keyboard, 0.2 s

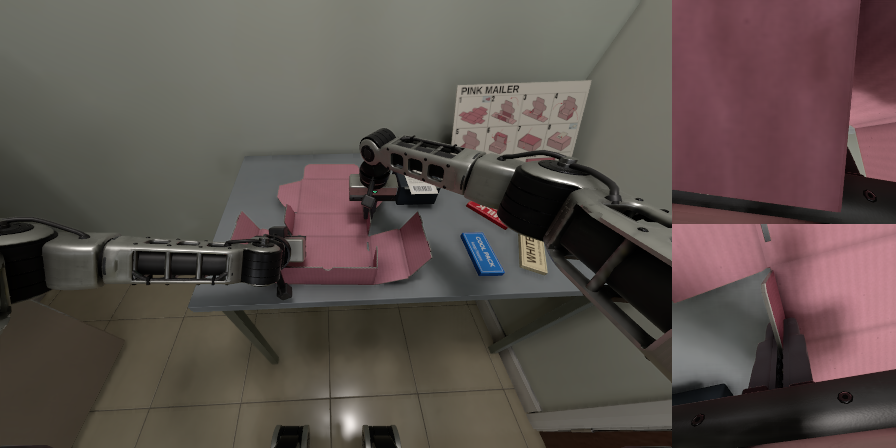R 88 468 450, 1 100 5, -100 1 2, 2. L -120 472 363, 1 66 75, -100 0 1, 44. Base. Head 0 49. Camera 514, 0 75 66, 100 0 0

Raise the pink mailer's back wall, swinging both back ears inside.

R> r5 s6 i8 x2
